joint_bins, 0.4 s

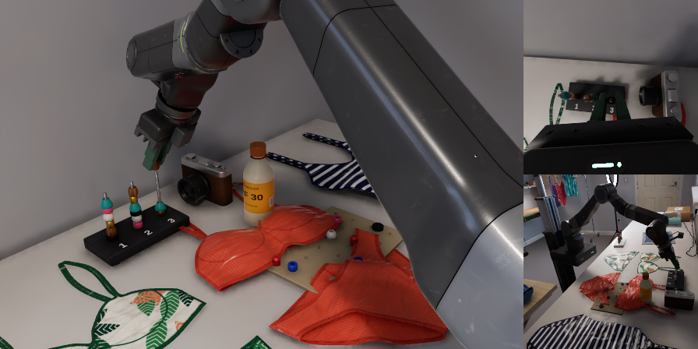R joints 5 65 41 16 48 148, 855 -85 145, 46 16 -87, 33 -94 0, 16. Torso joints 457. Base. Camera 77 274 526, 70 -55 -45, -62 -78 -1

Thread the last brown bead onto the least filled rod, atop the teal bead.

128 132 128 131 124 123 1 128 128 128 128
